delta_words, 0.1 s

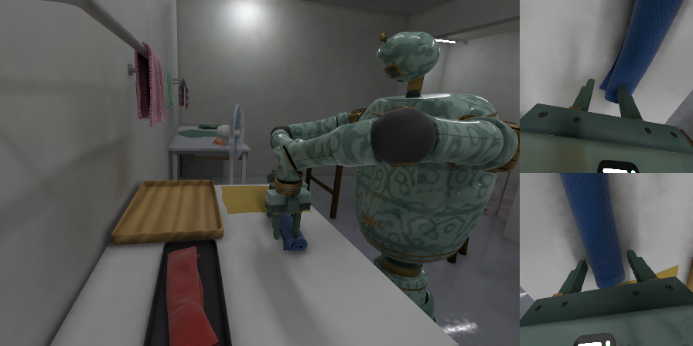R 90 362 833, -17 98 -5, -96 -18 -22, 72. L 89 345 671, 3 100 2, 97 -4 23, 42. Base. Camera 386, 1 26 97, 100 -6 0

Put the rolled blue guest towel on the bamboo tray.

R right 0 close 3 L right 0 B500500500
